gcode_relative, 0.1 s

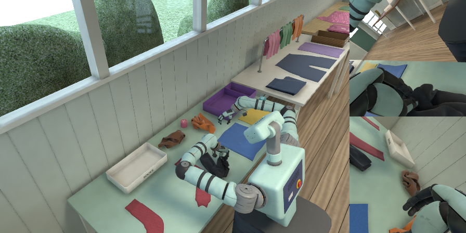R 564 -349 129, 12 13 -99, 66 74 17, 40, tips 13 13 104, 18 65 105, 3 66 105. L 395 -76 95, -1 1 -100, 49 87 0, 0, tips 18 -39 102, 19 -51 106, 6 -44 103. Base. Camera -163 932 1267, 55 -59 -59, -75 -66 -5

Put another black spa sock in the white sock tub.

T1 G91 G1 X0.0 Y0.0 Z0.0 A0.0 B0.0 C0.0 S39.9
T2 G91 G1 X-4.6 Y-5.0 Z1.4
